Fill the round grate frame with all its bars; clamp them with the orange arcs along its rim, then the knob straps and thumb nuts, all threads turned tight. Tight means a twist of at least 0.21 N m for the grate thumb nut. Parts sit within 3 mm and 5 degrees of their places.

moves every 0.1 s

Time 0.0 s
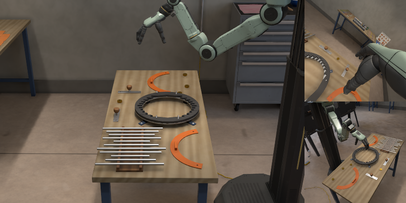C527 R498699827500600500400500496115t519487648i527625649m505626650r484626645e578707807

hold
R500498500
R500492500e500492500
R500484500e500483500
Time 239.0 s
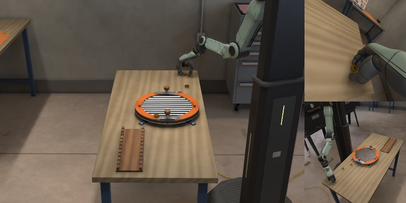C527 R554781903500600501411500546038t520528648i530584650m508584650r487548580e620709817

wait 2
Rt500502500i500497500m500497500
Rt500503500i500495500m500495500
Rt500503501i500495500
Rt500503501i500495500m500495500
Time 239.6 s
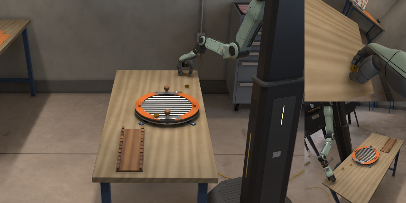C527 R554781903500600501411500546032t520530648i531580650m508581650r487548580e620709817

Rt500503500i500495500m500495500
Rt500505500i500495500m500495500
Rt500506500i500495500m500495500
Ri500494500m500495500
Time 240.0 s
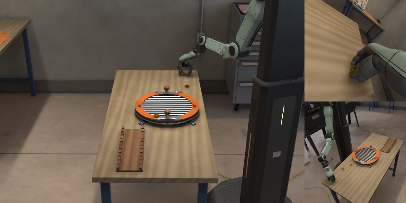C527 R554781903500600501411500546022t520533649i531574650m508575650r487548580e620709817

Rt500503499i499499499m500499499
Rt500507498i499498499m500498499r500501499
Rt500511497i499496498m500497498r500500496
Rm500496498
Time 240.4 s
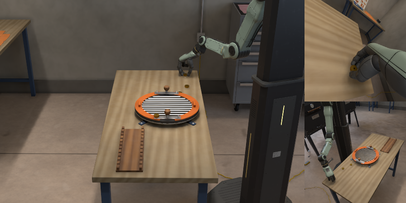C527 R554781903500600500411500546021t520534649i531574650m508574650r487549578e620709817

Rt500511497i499494498m500495498r500500496
Rr500500497
Rr500500497
Rr500501497
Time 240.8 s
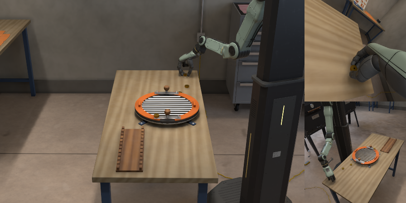C527 R554781903500600500411500546020t520535649i531573650m508574650r487548574e620709817

hold
Rr500501497
R500495500
R500486500r500501497
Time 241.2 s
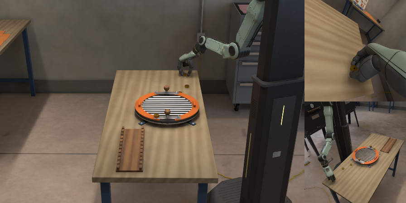C527 R554780903500600501411500546020t520535648i531573650m508574650r487550570e620709817

R500473499
R500459497
R498452491500502500500t501510498r500501499
R496451481499505500500
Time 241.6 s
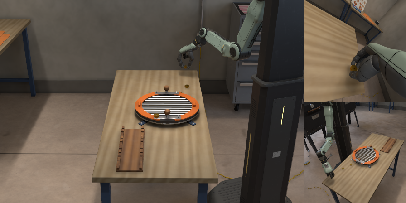C527 R553764901500600501412499547020t520535649i531573650m508574650r487551568e621710814

R493458469499509500500
R491468458499512500500
R489480450499514500500
R488490446500515500500
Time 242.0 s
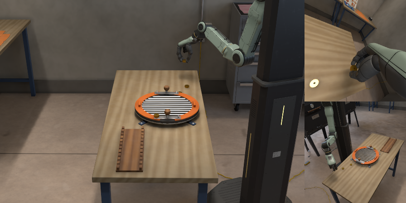C527 R550750884499600501421499562020t520535649i531573650m508574650r487551567e624715801

R488497445500516500500
R489500445499516500500
R489501446499516500500
R488501447499515500500
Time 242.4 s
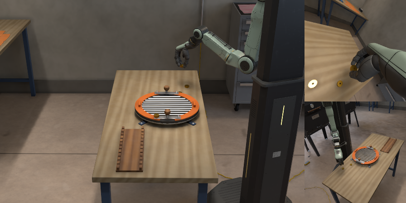C527 R544749860500600501439499579020t520535649i531573650m508574650r487551567e630718786

R489500448499515500500
R489500450499515500500
R489501450499515500500
R489503450499514500500
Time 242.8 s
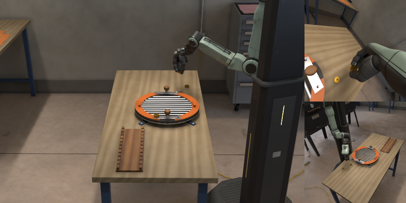C527 R539749838499600501459498591020t520535649i531573650m508574650r487551567e633718781

R489506451499514500500
R490512456499513499500
R492516463498510499500
R494518474498507500500
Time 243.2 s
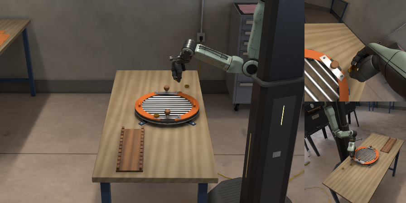C527 R535754819500600501477498597020t520535649i531573650m508574650r487551567e630718780

R496517485499504500500
R498513492499502500500
R500508497
hold
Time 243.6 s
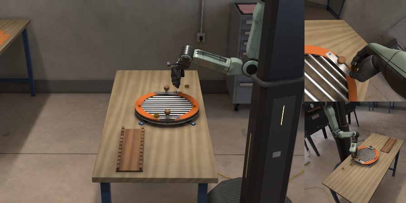C527 R534760814499600501481499598020t520535649i531573650m508574650r487551567e629718779

hold
hold
hold
hold
R499506500
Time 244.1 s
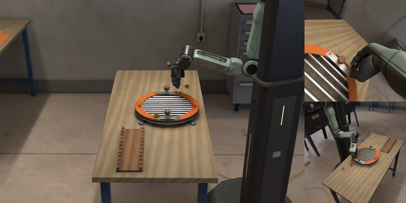C527 R534760814499600501481499598020t520535649i531573650m508574650r487551567e629718779

R498512500499500499500
R498515501
R499514501
R500512501
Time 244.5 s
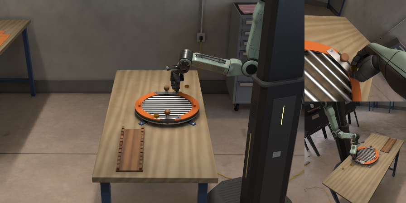C527 R533766814501600500481501598020t520535649i531573650m508574649r487551567e629718779

R500509500
hold
R500501500
hold
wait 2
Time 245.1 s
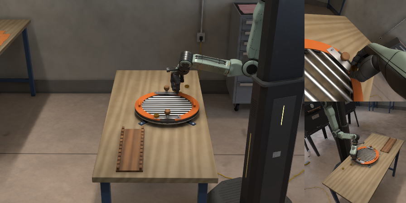C527 R534768815500600500481500598020t520535649i531573650m508574650r487551567e629718779

Rt500505499i500497500m500497499
Rt499500500i500499500m500499500
Rt500499500i500501500m500501500
hold
Rt500499500i500501500m500501500
Ri500501500m500501500
Rt500496500i500504500m500504500
Rm500505500
Rt500498500i500504500r500499502
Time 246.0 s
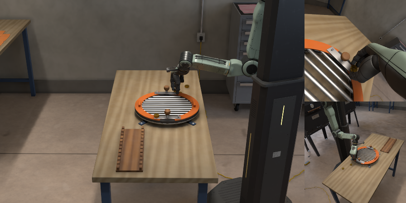C527 R534768815500600500481500598029t519530649i531578650m508579650r487551567e629718779

Rt500501500r500498506
R504500499r500499506
R512500497r500499507
R514501502t500501500r500499506
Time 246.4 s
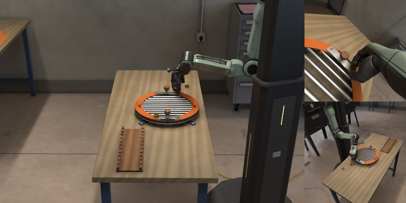C527 R535768814500600500481500598031t519531649i531580650m508581650r487550573e631718779

R509501513i499500500r500499505
R498500517
R485500512
R477500506
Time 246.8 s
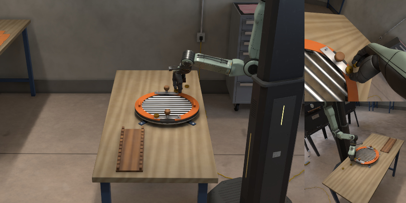C527 R536768819501600499481501598036t515526649i530581650m508581650r487548579e630718780

R475500502t505506499
R481499491t512512499
R492499476501501501500t514519499
R506500473t509517498
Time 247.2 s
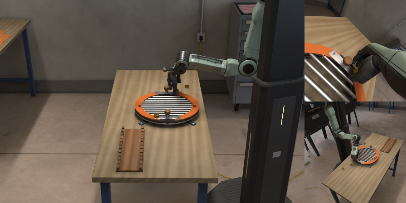C527 R529768816500600500481500598034t519528649i530581650m508581650r487549579e625717779

R516500482t501503500
R524500493t497497501m500496499
R529501499t496495501m499489498
R523502509i499494498m499487496
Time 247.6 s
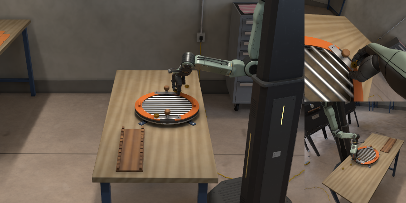C527 R537768811500600501481499598035t520533649i533592652m508583651r487549579e633718779

R507502522i498487498m500494498
R490500525i498488498m500501500
R478500517i499497500
R476501507i500501500
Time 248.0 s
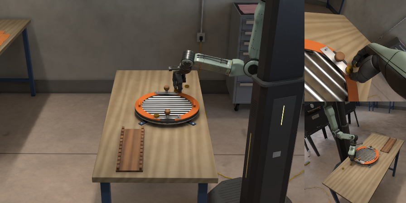C527 R536769819501600499481501598033t514527649i530578649m508580649r487549579e630718780

R476500502
R481499491t513511499i501502500
R492499475t515518498
R506500472t509517497
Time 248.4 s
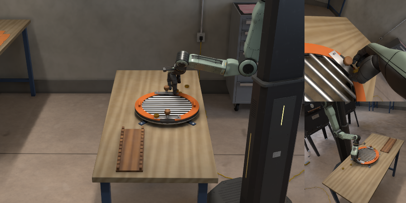C527 R529768814501600500481500598031t521531648i531580650m508580650r487549579e625717779

R517500482t501503500
R524500493t497498501m500496499
R529502500t496496501m499489497
R523502509t497497501m500487497
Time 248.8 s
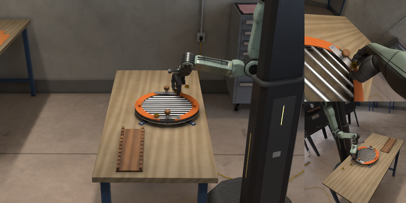C527 R535768811499600501481499598035t521534648i533589651m508588652r487549579e633718779

R508502522i496488499
R490501525i497488498m500500501
R479500517i499496500m500502501
R476500507i501501500m500502500r500500501
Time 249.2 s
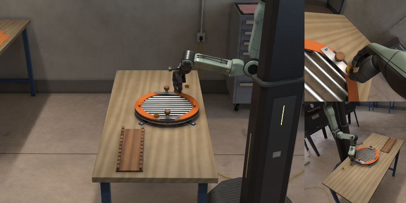C527 R537769819500600500481501598030t517529649i530578649m508579650r487549579e630718780

R476500502t506505500
R482500491t513511499m500501500
R492500475t515519498i500501500
R506500472t509517497
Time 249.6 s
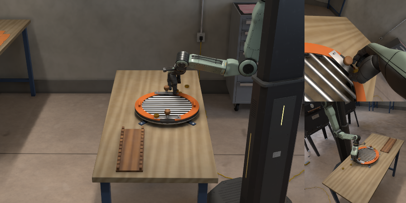C527 R529769814501600500481500598030t521531648i531580650m508580650r487549580e625717779

R517499482t501503500
R524500494t497497501
R529501500m499489497
R523502509m499487496
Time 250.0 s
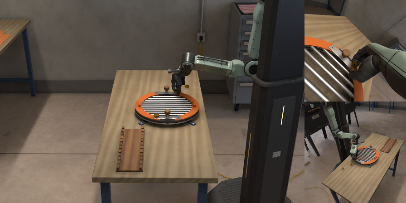C527 R535768811499600501481499598036t521534648i533588651m508588652r487549580e633718779

R508502522i497488498m500494498
R491501525t499499500i498489498m500500501
R479500517i499497500m500502501
R476501507i500501501m500502501
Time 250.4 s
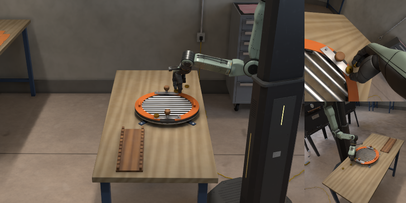C527 R536769819501600499481501598033t514527649i530578649m508579650r487549580e630718780

R476500501t506505500
R482500491t513512500
R492500476t515518499
R506500473t508516498
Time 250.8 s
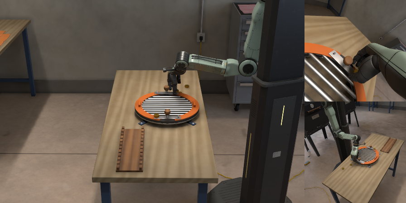C527 R529769814501600500481500598030t521531649i530580650m508580650r487549580e625717779

R517499482t500503500
R524500493t497498501
R530502500t496496501m499490497
R523502509t498497500i499495499m499487496
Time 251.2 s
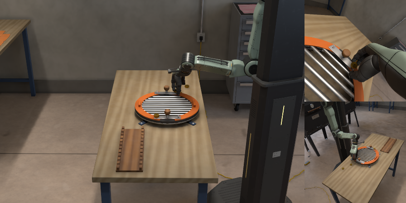C527 R537768811499600501481499598035t521533649i533591652m508584651r487549580e633718779

R508502521i497488498
R491501525i498489497m500500501
R479500517i500497499m500502501
R476500507i500501500
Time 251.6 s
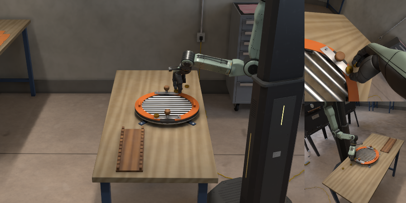C527 R536769819501600499481501598033t514527649i530578649m508580650r487549580e630718780

R476500502m500501500
R481500491t512512500i500502501
R492499475t514519499
R506500472t508517498
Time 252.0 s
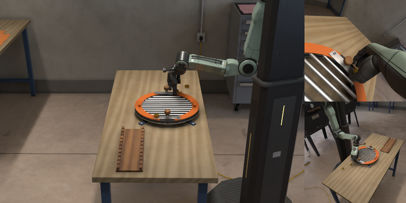C527 R529769814501600500481500598030t520531649i530581650m508580650r487549580e625717779

R517500483t501503500
R525500494t497497500
R530501500m499490498
R523502509t498497500i499495499m499487497
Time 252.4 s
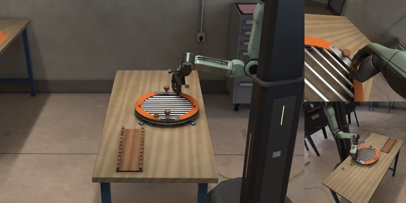C527 R537768811500600501481499598035t520533648i533591652m508584651r487549580e633718779

R507502521i498487498m500494498
R490501524i498489498m500500499
R479501517i499497499m500503500
R477501508i500501500m500503501
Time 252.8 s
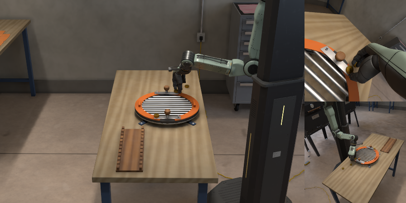C527 R536769819501600499481501598033t514526649i530578649m508580649r487549580e630718780

R476499502
R482499491t512512500i501502501
R493500476t514519499
R506500473t508516498
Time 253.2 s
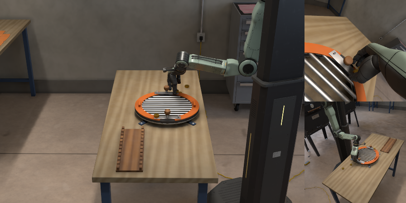C527 R529769814501600500481500598031t521531649i531581650m508581650r487549580e625717779

R517499482t501503500
R524500493t497497500i499497499m500497499
R529501499m499490498
R523502509m499487497
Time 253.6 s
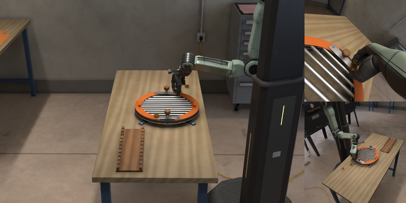C527 R535769811499600501481499598036t521534648i533589651m508588651r487549580e633718779

R508502522i497487498m500494498
R497501524i498488498m501500500
R495500514i500497499
Ri500501501m500502501
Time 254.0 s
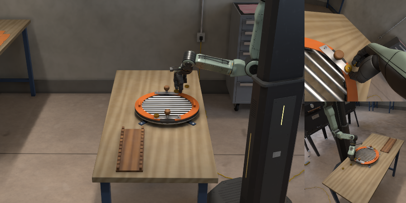C527 R538769819500600500481501598028t520532648i530578649m509580650r487549580e633718779

Rt499500500
Ri500502500
Rt500500501
hold
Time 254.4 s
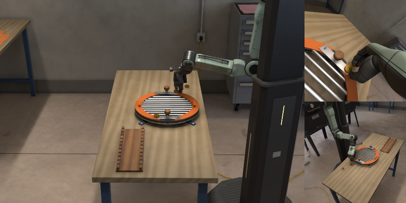C527 R538769819500600500482500598030t519531648i530580650m508580650r487549580e633718779

R494500501
R484500503
R478500503t502501499
R475499502t507504499
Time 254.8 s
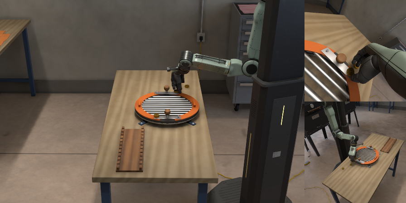C527 R534769819501600500481500598037t509524649i530581650m508580650r487549580e628718780

R480499491t513509499
R491499476t516517499
R506500471t510516498
R518499478t500503500
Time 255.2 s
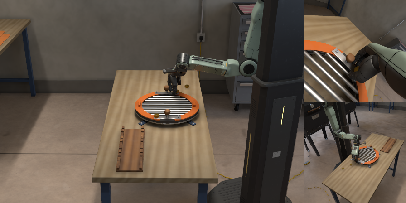C527 R530769812500600501481499598030t524534648i530582650m509585651r487549580e626718779

R525500489t496498501
R529502497m499486496
R522503509i498493499m499482495
R508502525t499499500i496484498m499487496
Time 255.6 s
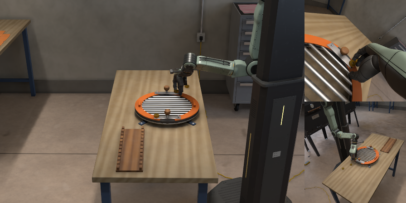C527 R539769812500600500481499598034t520532649i532592651m508580649r487549580e635718779

R492501528i497484498m500499500
R480500519i499494499m500503501
R476500509i501501500
R475500503t505505500m500503501
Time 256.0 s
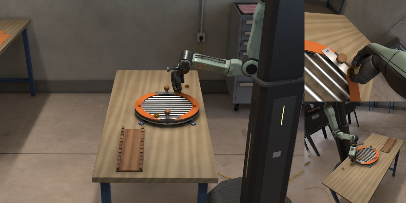C527 R535769819501600499481501598034t511525649i530577649m508579649r487549580e628718780

R481500491t512511500i501503501
R493499476t514519499
R507500471t508516498
R518500478t501503499
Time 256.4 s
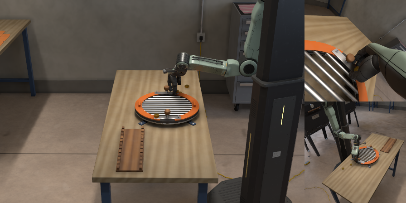C527 R530769811500600501482500598029t523535648i531581650m508585651r487549580e626718779

R525500489t497497501m500495499
R529502497t496495501m499486497
R522503509m499482496
R509502525i495484498m500487496
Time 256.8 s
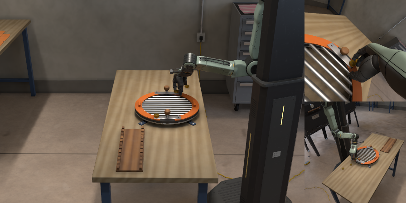C527 R538769811499600501481499598037t520532649i534595652m508583650r487549580e635718779

R493501529i496484497m500499500
R480500519i499494498m500503501
R475500508i500501500m500504501
R475500502t505505499i501503501
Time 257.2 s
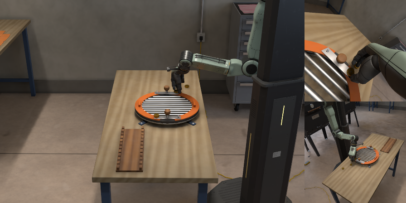C527 R534769819501600499481501598037t509522649i530578649m508579650r487549580e628718780

R482500491t512511499i501503501m500501500
R493499476t514518498
R507499472t508516498
R518500479t501503500
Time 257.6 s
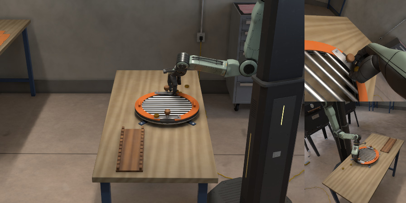C527 R530769812500600500481500598029t523535648i531580650m508585651r487549580e626718779

R524501488t497497501
R529502496m499487497
R524503509m498481496
R512502526i495486498m499483495
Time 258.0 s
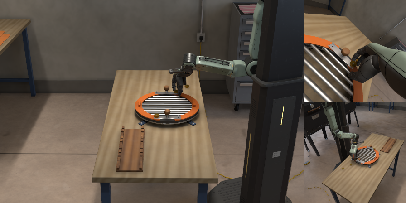C527 R538769811500600500481499598036t520532649i534592652m508582650r487549580e635718779

R495501529i495484497m500495498
R481500519i498494499m500503501
R475501508i500501500
R474500503i501503501m500504502
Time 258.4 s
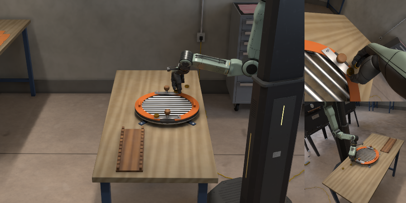C527 R534769819501600499481501598038t510522649i530578649m508579649r487549580e628718780

R481499492t511512500
R492498475t517518499
R507500471t510517498
R518500479t501503500
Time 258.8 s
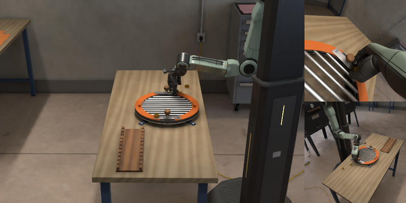C527 R530769811500600501481500598029t523535648i531581650m508586651r487549580e626718779

R524500489t497497501m500495498
R528501496m499486496
R523502504m499481495
R510503514i496489498m499480495
